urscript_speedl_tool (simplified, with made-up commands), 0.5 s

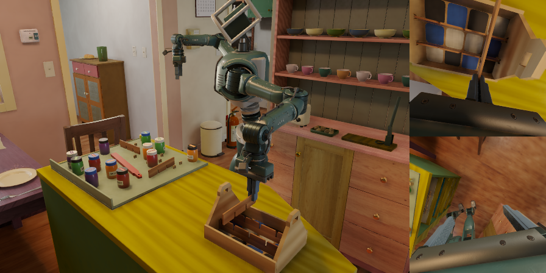R -159 323 1946, 0 100 0, 10 0 100, 110. L 142 523 883, 0 100 0, -74 0 68, 2. Base. Camera 624, 0 34 94, 100 1 0

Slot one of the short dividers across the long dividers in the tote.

right: speedl(in_tool([0.000, 0.000, 0.000, 0.00, 0.00, 0.00]), a=5)
right: rq_move(0)
left: speedl(in_tool([0.000, 0.000, 0.020, 0.00, 0.00, 0.00]), a=5)
left: rq_move(255)
set_base([0.000, 0.000, 0.000])
